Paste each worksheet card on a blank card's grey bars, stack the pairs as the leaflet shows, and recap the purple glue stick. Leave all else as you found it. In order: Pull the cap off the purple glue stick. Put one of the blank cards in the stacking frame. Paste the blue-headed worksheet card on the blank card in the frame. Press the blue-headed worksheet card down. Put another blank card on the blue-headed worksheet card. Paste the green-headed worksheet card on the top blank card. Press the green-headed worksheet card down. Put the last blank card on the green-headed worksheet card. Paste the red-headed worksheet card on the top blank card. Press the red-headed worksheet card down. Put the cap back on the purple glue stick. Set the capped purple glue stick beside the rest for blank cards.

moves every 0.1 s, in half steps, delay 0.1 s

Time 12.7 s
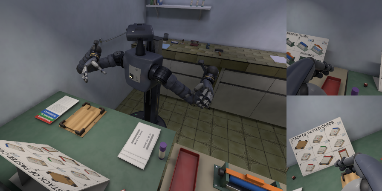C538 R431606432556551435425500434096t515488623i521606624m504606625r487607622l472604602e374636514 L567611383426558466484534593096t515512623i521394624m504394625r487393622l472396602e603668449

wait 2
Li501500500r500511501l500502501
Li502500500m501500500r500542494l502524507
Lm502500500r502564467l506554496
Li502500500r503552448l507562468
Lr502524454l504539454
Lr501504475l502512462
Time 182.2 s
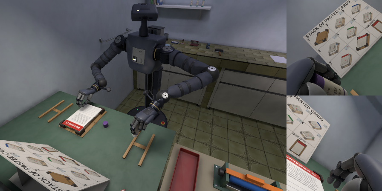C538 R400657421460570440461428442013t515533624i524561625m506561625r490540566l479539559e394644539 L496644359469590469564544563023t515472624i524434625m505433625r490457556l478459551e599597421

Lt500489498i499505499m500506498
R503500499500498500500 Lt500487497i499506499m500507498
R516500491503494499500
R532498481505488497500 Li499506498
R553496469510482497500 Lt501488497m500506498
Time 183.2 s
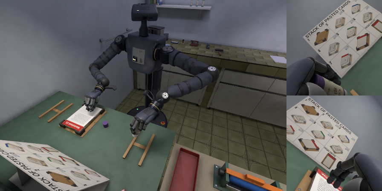C538 R422656409480579441476438425013t515533624i524561625m506561625r490540566l479539559e395640527 L496644359469590469564544563023t515472624i524435625m505434625r490457556l478459551e599597421

R542512476508486496500
R521526488503492497500 Lm500506498
R510534497
R502530501500498500500
R495518503
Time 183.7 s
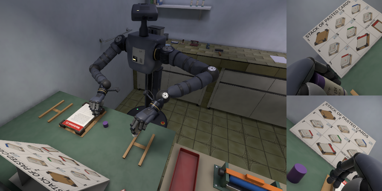C538 R430661404488582444482443420013t515533624i524561625m506561625r490540566l479539559e397640520 L496644359469590469564544563023t515472624i524435625m506433625r490457556l478459551e599597421

R488508504
R487502506
R489498507
R492498504
R496498501
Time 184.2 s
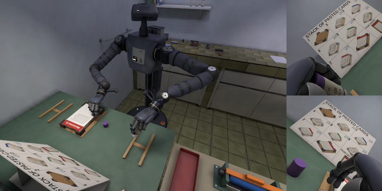C538 R428663405488582444482442420013t516533624i524561625m506561625r490540566l479539559e397641522 L496644359469590469564544563023t515472624i524435625m506433625r490457556l478459551e599597421

R503490499t498500501
R507478498
R507462498
R499454502500502500500e486476491
R471470518495510503500e485490512
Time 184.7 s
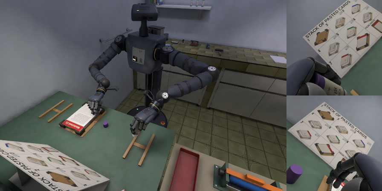C538 R428657405487582444482442420013t515533625i524561625m506561625r490540566l479539559e396639521 L496644359469590469564544563023t515472624i524435625m506433625r490457556l478459551e599597421

R442494533490520505500e490512541
R424508544485528506500e496526556
R418510548485532506500e498526556
R421510547485530506500e499522552
R429508541487526506500e499518546
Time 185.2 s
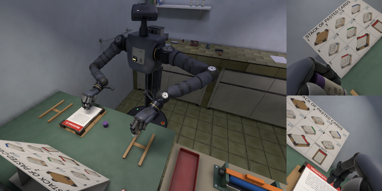C538 R411656415471575440468434432013t515533625i524561625m506561625r490540566l479539559e394641531 L496644359469590469564544563023t515472624i524435625m506433625r490457556l478459551e599597421

R445508532490522505500e502514532
R463506523492516504500
R479502512
hold
hold
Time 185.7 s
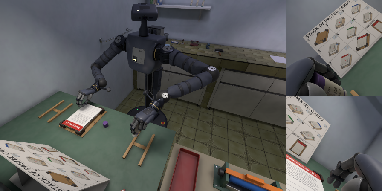C538 R399657422461569440462428442013t515533625i524561625m506561625r490540566l479539559e394644539 L496643359469590469564544563023t515472624i524435625m506433625r490457556l478459551e599597421

hold
R521500488503494499500
R543500474508486496500
R564498460512476496500e501488460
R580496451515470494500e501480448
R589496448515468492500e503478440
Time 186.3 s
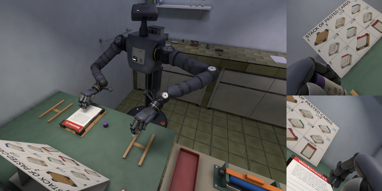C538 R408657416468573440467432435013t515533625i524561625m506561625r490540566l479539559e394643534 L496644359469590469564544563023t515472624i524435625m506433625r490457556l478459551e599597421

R587496449515468492500e508476439
R571504459512474496500e508482450
R550514471508482496500
R526526486505490497500
R508530496
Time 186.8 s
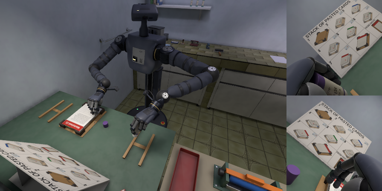C538 R428658404486581444481442421013t515533625i524561625m506561625r490540566l479539559e397639520 L496644359469590469564544563023t515472624i524435625m506433625r490457556l478459551e599597421

R496522505
R493508508
R493500508
R493500508
R492500510
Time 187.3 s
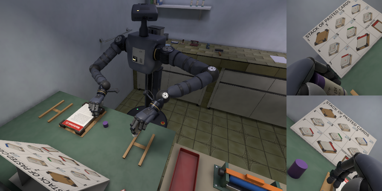C538 R429663405487582444482443420013t515533625i524561625m506561625r490540566l479539559e397641521 L496644359469590469564544563023t515472624i524435625m506433625r490457556l478459551e599597421

R493500508
R494500506t500499499
R497500503t498499499
R501492498t497498500
R504482493t497497500
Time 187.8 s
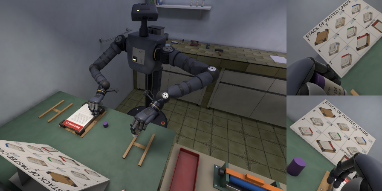C538 R428663406488582444482443420011t517535624i524561625m506561625r490540566l479539559e396641523 L496644359469590469564544563023t515472624i524435625m506433625r490457556l478459551e599597421

R504466495t497498500
R497458501498502499500t500499500e487478494
R471472518495510503500
R444494534490520505500t501501500
R426506543485528506500
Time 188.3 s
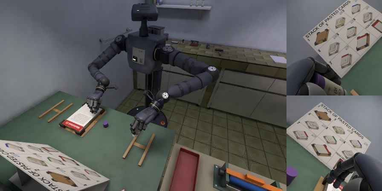C538 R426655407485581443480441422014t514532624i524561625m506561625r490540566l479539559e394638522 L496644359469590469564544563023t515472624i524435625m506433625r490457556l478459551e599597421

R421506547485530506500e497524554
R421506545485530506500e496516549
R430506539485528506500e500514542
R445506530490522505500
R463504521494514504500
